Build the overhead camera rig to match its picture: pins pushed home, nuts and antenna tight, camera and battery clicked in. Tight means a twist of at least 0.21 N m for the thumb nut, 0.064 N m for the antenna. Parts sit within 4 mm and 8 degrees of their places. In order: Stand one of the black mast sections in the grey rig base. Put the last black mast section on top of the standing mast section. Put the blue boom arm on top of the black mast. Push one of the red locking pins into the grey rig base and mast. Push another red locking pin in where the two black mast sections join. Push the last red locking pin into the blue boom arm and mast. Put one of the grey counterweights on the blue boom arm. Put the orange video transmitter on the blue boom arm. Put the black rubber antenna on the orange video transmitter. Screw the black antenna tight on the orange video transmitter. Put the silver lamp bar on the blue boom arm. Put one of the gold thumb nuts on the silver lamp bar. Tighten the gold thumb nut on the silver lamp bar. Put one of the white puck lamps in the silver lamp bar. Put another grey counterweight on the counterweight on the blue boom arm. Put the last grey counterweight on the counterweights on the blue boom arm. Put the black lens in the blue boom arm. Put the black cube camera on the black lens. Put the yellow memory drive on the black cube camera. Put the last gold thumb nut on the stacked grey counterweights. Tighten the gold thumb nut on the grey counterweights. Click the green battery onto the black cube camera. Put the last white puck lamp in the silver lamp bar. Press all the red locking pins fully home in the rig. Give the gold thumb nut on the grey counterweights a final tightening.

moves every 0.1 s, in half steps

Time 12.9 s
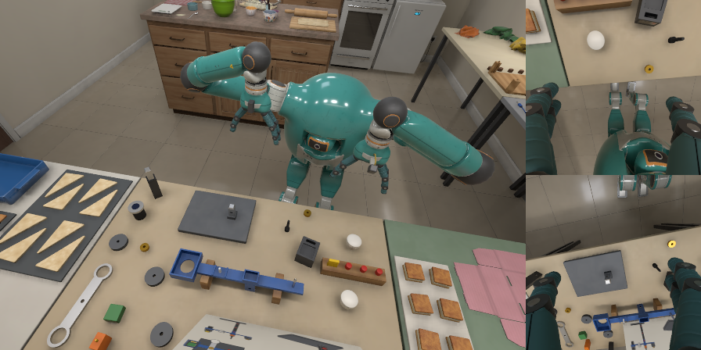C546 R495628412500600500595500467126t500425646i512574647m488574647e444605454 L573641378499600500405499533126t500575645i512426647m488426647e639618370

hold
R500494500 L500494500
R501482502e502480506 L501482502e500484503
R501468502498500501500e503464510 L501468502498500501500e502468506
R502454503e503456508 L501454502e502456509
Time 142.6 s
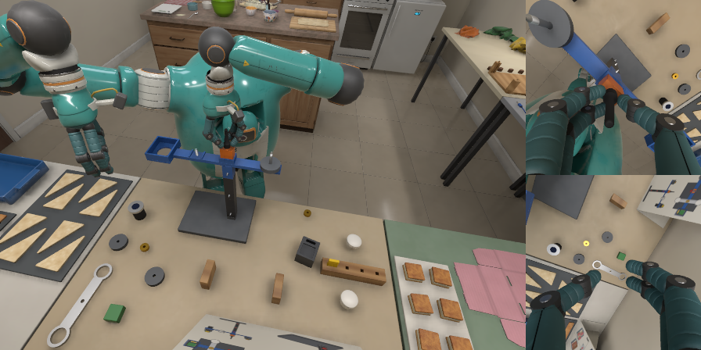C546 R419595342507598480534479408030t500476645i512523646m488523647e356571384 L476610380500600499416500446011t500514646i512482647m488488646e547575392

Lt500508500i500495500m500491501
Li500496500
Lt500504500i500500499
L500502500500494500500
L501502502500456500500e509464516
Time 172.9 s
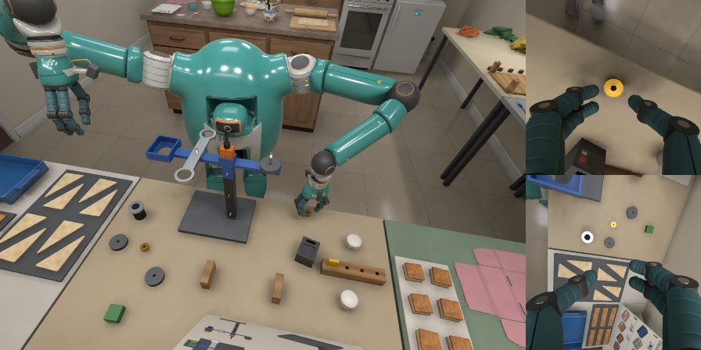C546 R393595373502598479507479403039t500472645i512527647m488527647e344571431 L546691384500600500598500518035t500527645i512475647m488474646e602598420

L500500500
L501502502
L500512507
L500522513t500496500i500505500m500504500
L498526511m500505500
L499524506t500496500i500506500
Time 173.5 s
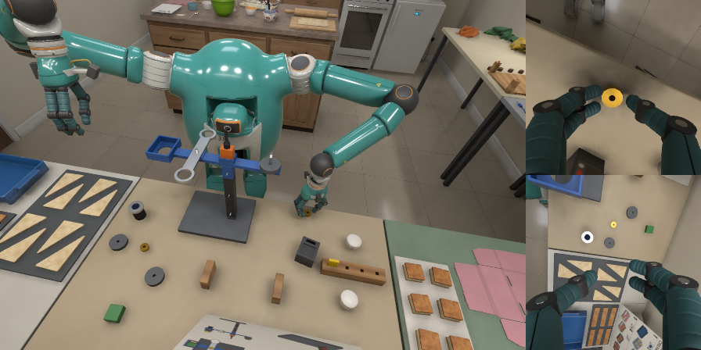C546 R393595373502598479507479403039t500472645i512527647m488527647e344571431 L546695386500600500598500518028t500524645i512478647m488478646e602600420

L500516500t500496500i500506500m500505500e497502492
Lt500496500i500506500m500505500
L500500500t500496500i500506500m500505500
Lt500498500i500506500m500505500
Lt500495499i500504499m500503499
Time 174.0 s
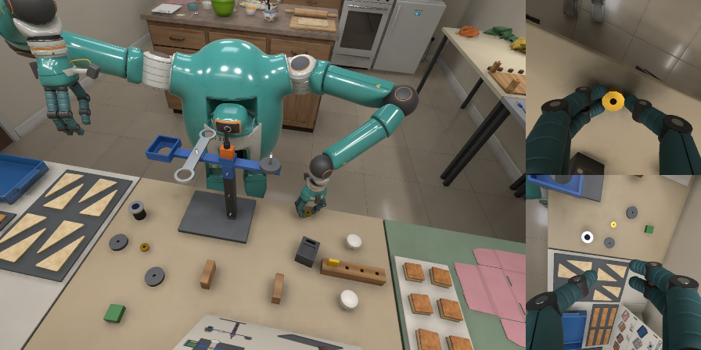C546 R393595373502598479507479403039t500472645i512527647m488527647e344571431 L546697386500600500598500518020t500521646i512484648m488483647e602600419

Lt500486494i500510495m500509496
L500496500t500478490i500515492m500515493
L499474498t500477489i500517492m500516493
L499446496500498500500m500517493
L497426492500490500500
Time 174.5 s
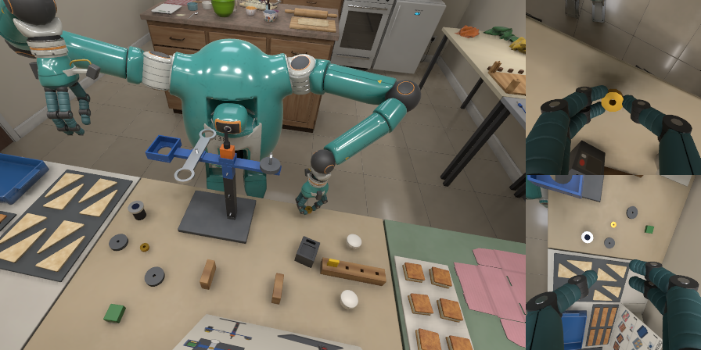C546 R393595373502598479507479403039t500472645i512527647m488527647e344571431 L546689386500600500598500520017t500518644i512486646m488483646e603597420

L492414486500478500500
L485402476500466500500
L481392467502456499500
L478386464502450499500e484450492
L478382464500448500500e480448490
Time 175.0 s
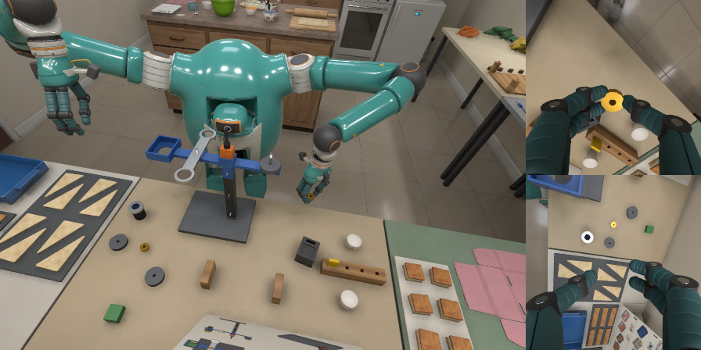C546 R393595373502598479507479403039t500472645i512527647m488527647e344571431 L541661378500600500584500554017t500518644i512486646m488483646e601585421

L478380464499448498500e476448488
L478382464502448499500
L477378462500448500500
L478382464500446500500
L475382464500446500500
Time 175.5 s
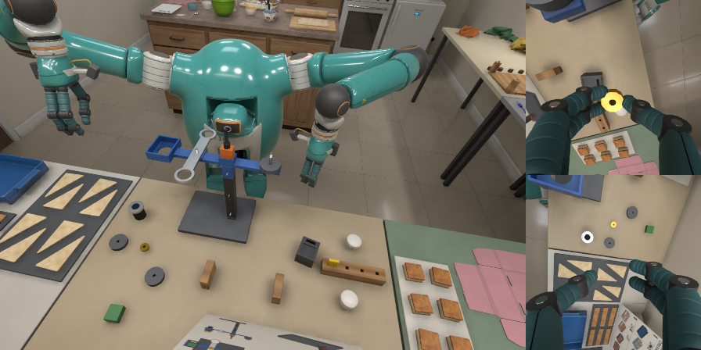C546 R393595373502598479507479403039t500472645i512527647m488527647e344571431 L535628369500600500548501588017t500518644i512486646m488483646e594573418

L473384463500448500500e456450478
L464386465502446499500e445446473
L452388466500440497500e436446471
L433400470499436498500e423448467
L415416473499434498500e412450466
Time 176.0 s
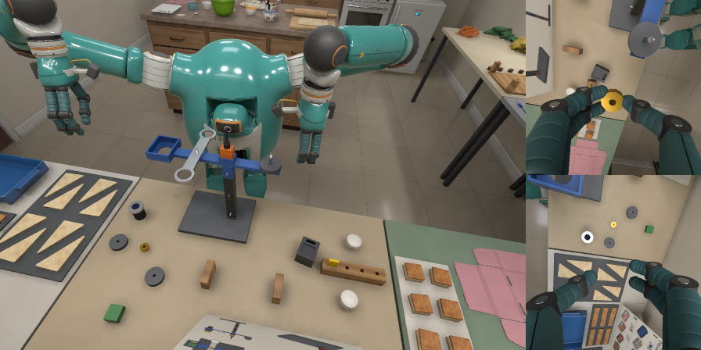C546 R393595373502598479507479403039t500472645i512527647m488527647e344571431 L522598361500600500495500600017t500518644i512486646m488483646e578559410

L397438479500436500500e403454467
L385462486500438500500e399464468
L375478493497442500500e398468476
L372496503497444500500
L374506512500444500500
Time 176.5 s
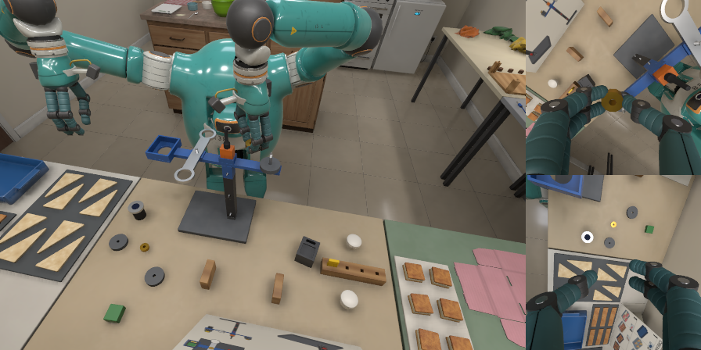C546 R393595373502598479507479403039t500472645i512527647m488527647e344571431 L490591359501600500443500582017t500518644i512486646m488483646e551549402

L378512524500442500500
L384524542498440501500e421482504
L394532559498440501500e434478515
L413540577498444501500e450478517
L427546587498448501500e463478520
